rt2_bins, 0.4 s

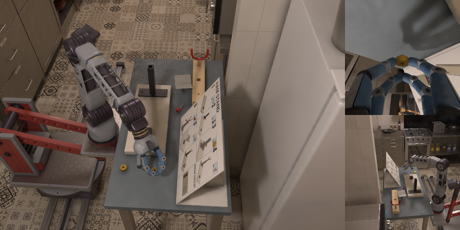R 656 -420 65, 36 -50 -79, 77 64 -5, 20, tips 19 -18 145, 18 18 146, -18 5 145, -18 -4 145. Base. Camera 784 -1029 1121, -6 64 -76, 100 7 -2

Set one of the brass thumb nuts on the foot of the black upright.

0 118 209 146 127 137 153 244 128 128 128 128 128 128 128 128 128 128 128 128 128 128 128
